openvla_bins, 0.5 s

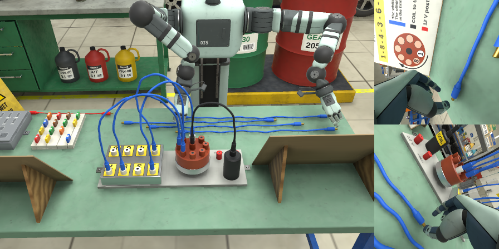R -28 -4 1299, -18 77 62, -2 62 -78, 14, tips 13 21 104, 13 58 105, 6 36 62, -9 34 55. L 573 -10 1287, 52 67 53, 0 -62 78, 14, tips 13 -21 104, 13 -58 105, 5 -36 62, -8 -34 56. Base. Camera 856, -2 -78 -63

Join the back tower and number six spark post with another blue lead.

136 143 139 128 126 127 43 128 128 128 128 128 128 128 128 128 128 128 128 121 144 139 128 128 128 25 129 123 127 129 134 127 128 128 128 128 128 127 128 128 128
